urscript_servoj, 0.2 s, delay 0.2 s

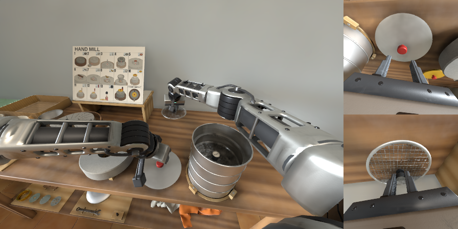R joints 83 25 -88 42 70 -64 42, 692 -303 68, 41 -16 -90, 36 93 0, 23. L joints 94 8 -103 106 -113 62 -119, 390 -103 78, 31 -32 -90, 72 70 0, 52. Torso joints 361. Base. Camera 121 -36 453, 76 -34 -56, -40 -91 0
servoj([1.4542, 0.4425, -1.5418, 0.7254, 1.2161, -1.1227, 0.7383]) # right
rq_move(201) # right
servoj([1.6434, 0.1348, -1.8013, 1.8586, -1.9683, 1.0843, -2.0812]) # left
rq_move(135) # left
set_torso([0.361])
set_base([0.000, 0.000, 0.0000])

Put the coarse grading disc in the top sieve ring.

servoj([1.6101, 0.5366, -1.5312, 1.0018, 1.1565, -1.4333, 1.1296]) # right
rq_move(255) # right
servoj([1.6413, 0.1340, -1.8035, 1.8580, -1.9718, 1.0830, -2.0796]) # left
set_torso([0.362])
